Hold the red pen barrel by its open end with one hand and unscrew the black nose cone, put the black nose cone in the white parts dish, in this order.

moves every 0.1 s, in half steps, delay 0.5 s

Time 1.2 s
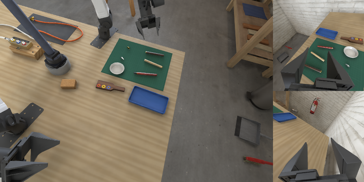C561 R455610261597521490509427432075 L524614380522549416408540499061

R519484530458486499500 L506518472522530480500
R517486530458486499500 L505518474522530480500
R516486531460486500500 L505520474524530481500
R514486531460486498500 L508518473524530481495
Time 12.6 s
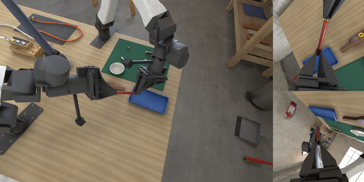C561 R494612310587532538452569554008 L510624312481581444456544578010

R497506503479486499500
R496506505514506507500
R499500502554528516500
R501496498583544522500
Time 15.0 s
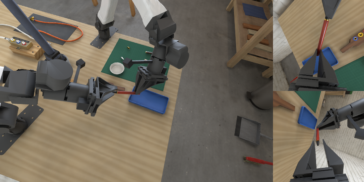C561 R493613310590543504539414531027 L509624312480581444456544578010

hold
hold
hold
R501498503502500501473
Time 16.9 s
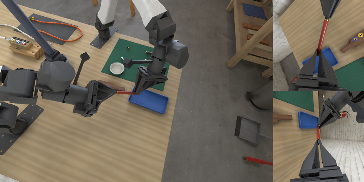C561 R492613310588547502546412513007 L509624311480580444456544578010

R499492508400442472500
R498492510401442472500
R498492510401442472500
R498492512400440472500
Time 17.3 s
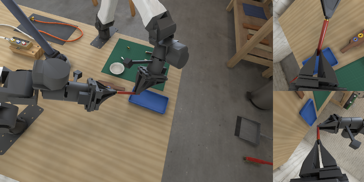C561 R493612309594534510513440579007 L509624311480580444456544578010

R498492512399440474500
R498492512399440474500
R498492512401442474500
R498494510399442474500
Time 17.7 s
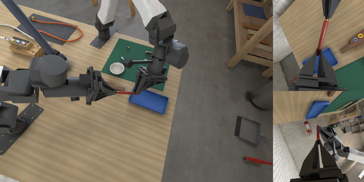C561 R493611309593528524473505596007 L509624311480580444455544578010

R499496508399442474500
R497498508403442475500
R498500506418452479500
R498502506443466486520
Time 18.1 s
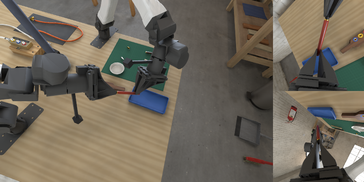C561 R493611310586534538450568553007 L509624311480580444455544578010

R498504506480486497500
R499506504517506506500
R500504500556528516500
R500504500583544522500
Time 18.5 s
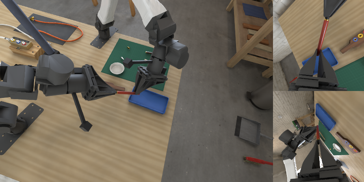C561 R493611310578547541459588477007 L509624311480580444455544578010

R498510499599552528500
R499510497600554528500
R501506498603556527500
R502504494601556526500
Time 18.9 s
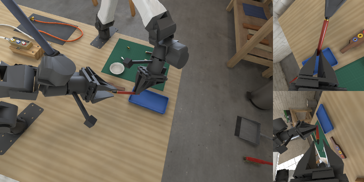C561 R493611310576551540467584457027 L509624311480580444456544578010

R502508494603556527500
R500510494600556528500
R500510494600556528500
R502510494599556528500
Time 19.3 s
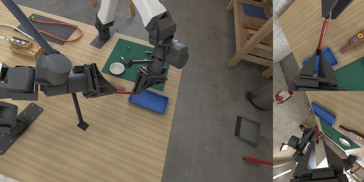C561 R493611310583538542449582526027 L509624311480580444456544578010

R502508494599556526500
R504504495601556526500
R502502494600558528500
R502504494600558530500
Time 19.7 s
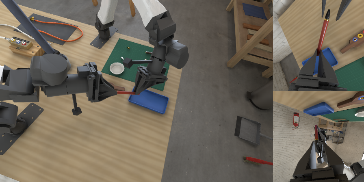C561 R493611310591528532460531586027 L509624311480580444456544578010

R503500497600558528500
R507494498600558524500
R507494498600558524500
R504496499595554524500
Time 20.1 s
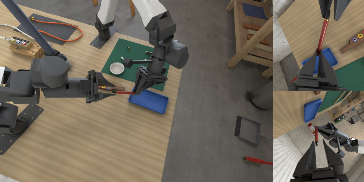C561 R493612310594529516496461592027 L509624311480580444456544578010

R503498499577544522500
R503498499556532516500
R503498499531520509500
R503498499515510506500
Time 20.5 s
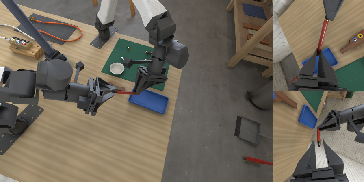C561 R493613310591541505536416540027 L509624311480580444456544578010

hold
hold
R503496503
R504496501502500501473
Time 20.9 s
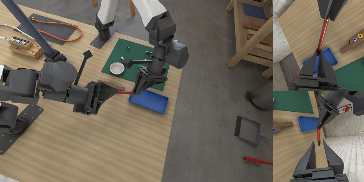C561 R493613311585552503552417480027 L509624311480580444456544578010

hold
hold
hold
hold
hold
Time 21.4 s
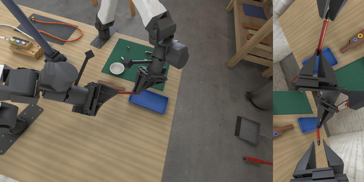C561 R493613310584554503553420472027 L509624311480580444456544578010

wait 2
R502500501489492496500
R501502498471484492500
R500502500442466483500
R498500499419452477500
R498498499403444473500
R497498501401444472500
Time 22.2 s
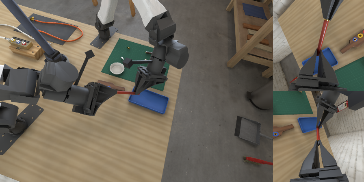C561 R493613310584554503553420472008 L509624311480580444456544578010

R499498502401444472500
R499496502401444472500
R499496504400442472500
R498496506400442472500
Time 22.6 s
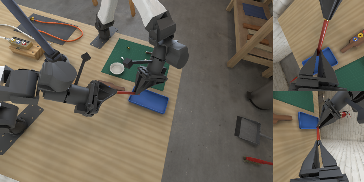C561 R493613310587548502548412503008 L509624312480580444456544578010

R498496506400442472500
R499496508400440472500
R497496509400440472500
R497496509400440472500
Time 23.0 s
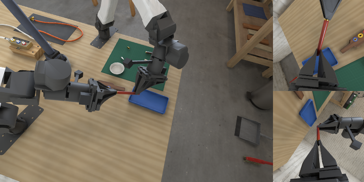C561 R493613309594534510514439578008 L509624311480580444455544578010

R497496509399442474500
R496496511401442474500
R496496511398440475500
R496498511398440475500
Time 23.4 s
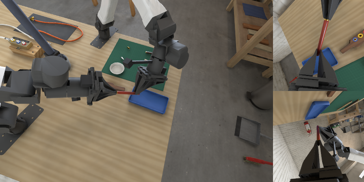C561 R494612309593528525473504596008 L509624311480580444455544578010

R497500509401440474500
R497502508403442475500
R496502505418452480500
R497504503443466488519
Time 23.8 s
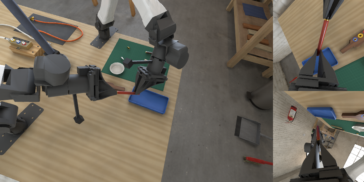C561 R494611310586534538450568554008 L509624311480580444455544578010

R496504505480486497500
R497504503516506508500
R496500499553530517500
R498496499583546522500
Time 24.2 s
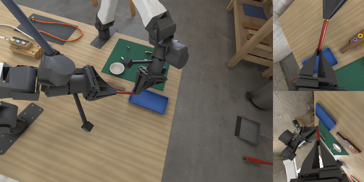C561 R494611310578547542459588478008 L509624311480580444456544578010

R501490498598554523500
R500494500602554525500
R499496497603556527500
R496500494601556526500
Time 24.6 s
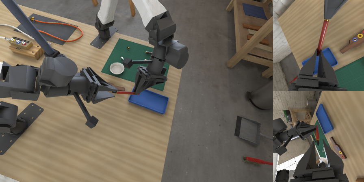C561 R493612310575552541466584457027 L509624311480580444456544578010

R496500492601558526500
R498502493601558526500
R499498496600558524500
R499498496600558524500
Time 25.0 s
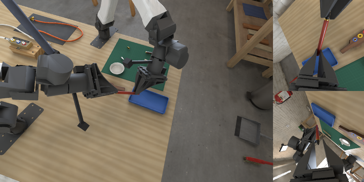C561 R493611310582539542448582526027 L509624311480580444456544578010

R500498494601558526500
R502496494599558526500
R502496494599558526500
R504490495599558526500
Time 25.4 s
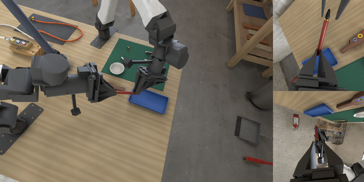C561 R493611310590530532459530586027 L509624311480580444456544578010

R506488496601558526500
R505490498599558526500
R503496497599558526500
R503500497593556526500
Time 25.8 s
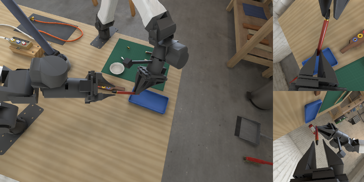C561 R493612310594530518492469595027 L509624311480580444456544578010

R503500499575546521500
R503500499554534516500
R503498499531520509500
R504498499516510504500
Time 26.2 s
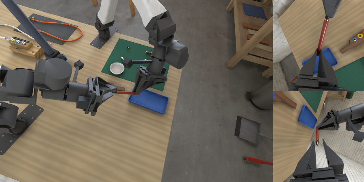C561 R492612310590542505537416540027 L509624311480580444456544578010

hold
R504496501502502501500
R503496503
R504496501500500500473
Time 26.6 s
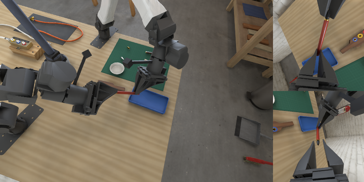C561 R492612310585553504553418480027 L509624311480580444456544578010

hold
hold
hold
hold
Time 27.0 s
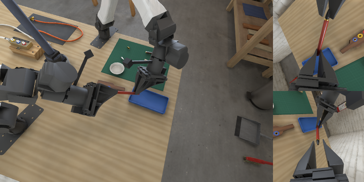C561 R492612310584555504553420472027 L509624311480580444456544578010

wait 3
R503494499489494496500
R501494496471484492500
R498492499442466483500
R497492501419452477500
R497492503404444471500
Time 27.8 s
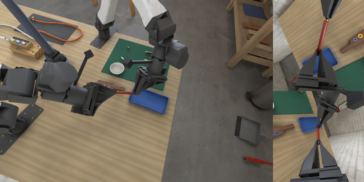C561 R492612310583555504554420472008 L509624311480580444456544578010

R499492502402442471500
R499492504402442471500
R498492506402442471500
R498492506402442471500
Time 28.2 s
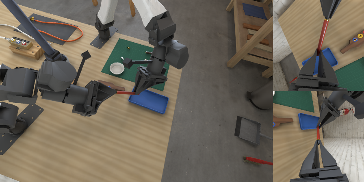C561 R492612309587550502550413503008 L509624311480580444455544578010

R498492506401442472500
R497492508401440472500
R497492508400440472500
R497492509401440472500
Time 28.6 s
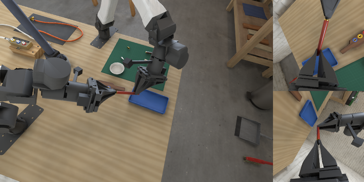C561 R492612309593537508520434572008 L509624311479580444455544578010

R497492509401440472500
R497492509401440472500
R497492509399440474500
R497492509399440474500
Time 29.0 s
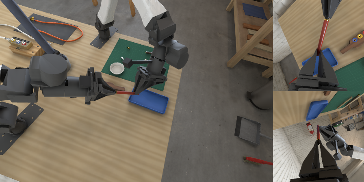C561 R493611309593530520483488598008 L509624311479580444455544578010

R497494509399440474500
R497496508399440474500
R497496508403442475500
R498498506418452479500
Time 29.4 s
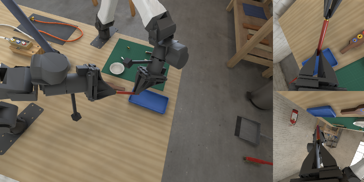C561 R493610309587533536451561562008 L509624311479580444455544578010

R499500504443466486519
R499502504480486497500
R499504504517506506500
R499500502554530516500
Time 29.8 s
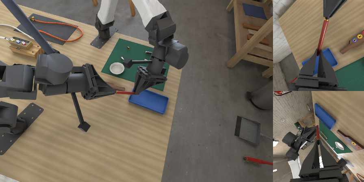C561 R493610310578546542455588486008 L509624311479580444455544578010

R500498500583546522500
R499502496597554525500
R499504497601554526500
R499502497603556527500
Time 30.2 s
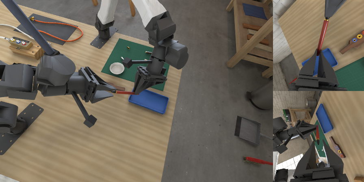C561 R492611310575553540467582454027 L508624311479580444456544578010

R500500494601558526500
R500502494601558526500
R500504494601558526500
R501504496602558525500
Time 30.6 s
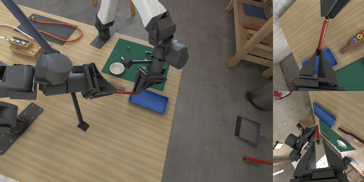C561 R493611310580543542451587506027 L508624311479580444456544578010

R503504497599558526500
R504504495599558526500
R505502493599558528500
R504502495600558528500
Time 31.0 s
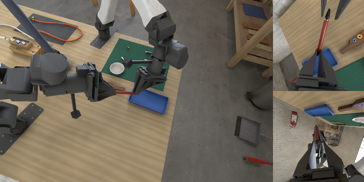C561 R492611310589531533456539581027 L508624311479580444456544578010

R504502495600558528500
R503498497599560528500
R505496498599558526500
R505496498597558525500
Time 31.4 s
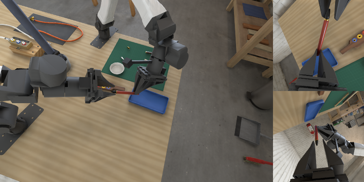C561 R493611310594529518491470595027 L508624311479580444456544578010

R504498499595556526500
R504498499575546521500
R504498499554534516500
R503498499531520509500
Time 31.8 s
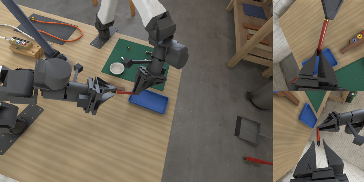C561 R492612310591541505533420549027 L508624311479580444456544578010

R502498501516510504500
hold
hold
R501498503
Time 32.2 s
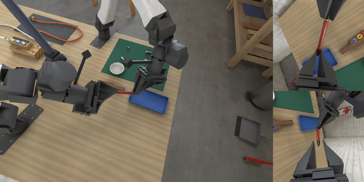C561 R493612310585553503553416484027 L508624311479580444456544578010

R501498503502500501473
hold
hold
R501496503500500500500
